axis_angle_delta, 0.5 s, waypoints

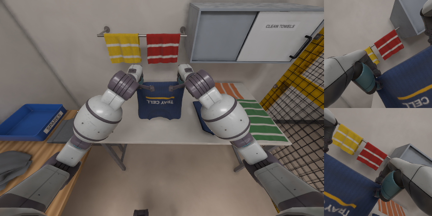R 683 -105 393, 52 2 -85, 85 3 53, 8, tips 21 35 154, 30 63 155, 3 63 156. L 678 124 392, 52 2 -85, -85 -4 -52, 7, tips 20 -34 153, 30 -60 154, 4 -63 156. Base. Head 0 46. Camera 117 1 764, 69 0 -72, 0 -100 0

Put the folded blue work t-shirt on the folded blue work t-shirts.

right position: 0.0 -0.2 -0.1; rotation: 0.33 -0.93 0.15 0.1; gripper: 0.0; thumb: 0.4 3.8 -1.4; index: -0.2 -2.4 -1.1; middle: 0.3 -1.2 -0.7
left position: 0.0 0.0 0.0; rotation: 0.73 -0.67 0.13 0.2; gripper: 0.0; thumb: 0.5 -3.7 -1.3; index: -0.3 2.1 -1.0; middle: 0.3 1.2 -0.7
base: -1.5 -7.4 0.6
head: -0.1 0.4
